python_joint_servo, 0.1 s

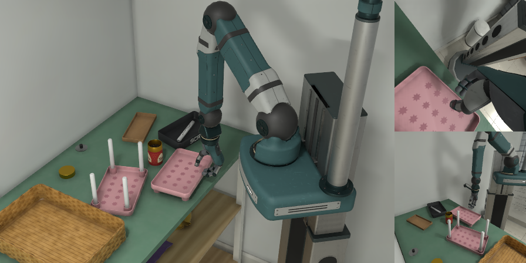R joints 64 46 134 0 147, 213 -307 74, 51 -31 -80, -68 41 -60, 22, tips 15 28 125, 21 65 126, 4 65 126. Torso joints 769. Base. Camera 495 1220 1289, -14 -81 -56, -99 17 0
arm.servo_j([1.125, 0.795, 2.342, 0.008, 2.559])
arm.gripper.move(0.022)
arm.move_thumb(0.015, 0.028, 0.125)
arm.move_index(0.021, 0.065, 0.126)
arm.move_middle(0.004, 0.065, 0.126)
torso.move(0.769)
base.move(0.000, 0.000, 0.000)

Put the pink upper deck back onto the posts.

arm.servo_j([1.127, 0.805, 2.338, 0.001, 2.556])
